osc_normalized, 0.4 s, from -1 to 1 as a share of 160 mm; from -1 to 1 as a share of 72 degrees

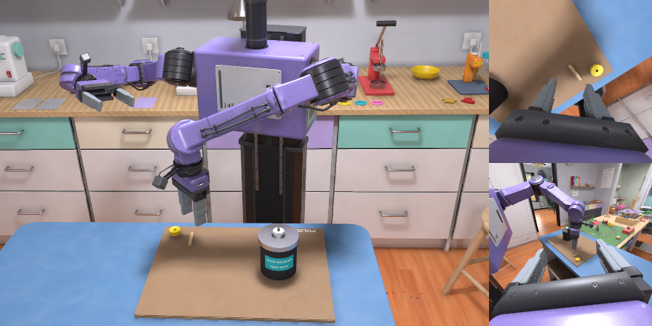R 322 -320 294, 39 91 -12, 91 -37 18, 94. L 483 -22 92, -1 0 -100, -54 -84 0, 53. Camera 1386 466 773, -82 -32 -47, -35 94 -3

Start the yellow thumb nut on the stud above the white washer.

[0.000, 0.000, 0.000, 0.000, 0.000, 0.000, -1.00, -0.038, -0.224, -0.078, 0.001, -0.002, -0.054, -0.12]
